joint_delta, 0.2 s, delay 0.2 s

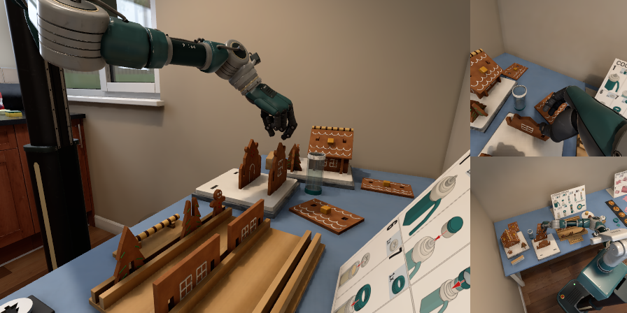R joints 56 36 -70 91 30 -61 88, 649 -76 196, 12 34 -93, 93 -36 -1, 21, tips 15 29 125, 23 65 125, 6 64 125, -10 40 66, -21 39 59. Torso joints 844. Base. Camera 622 -772 308, -12 96 -25, 99 13 2

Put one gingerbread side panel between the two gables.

R505614471536532491439501t500499500i500500501m500500500r500500499l500500499 B500500500
